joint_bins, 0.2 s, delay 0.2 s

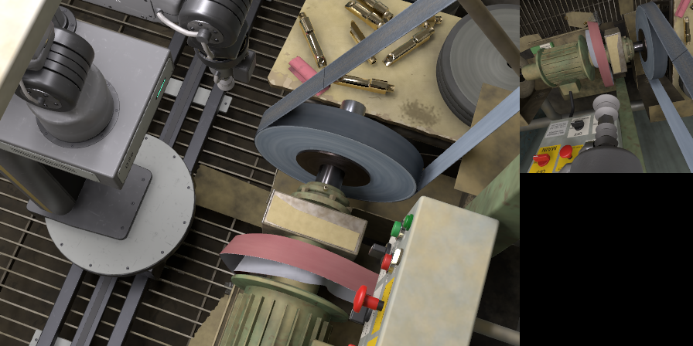R joints -5 -10 -5 100 -1 90 0, 386 -4 1279, 0 0 -100, 0 100 0, 40. Torso joints 516. Camera 581 -395 2164, -11 30 -95, 94 33 -1

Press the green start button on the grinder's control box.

129 124 128 142 123 90 128 255 128
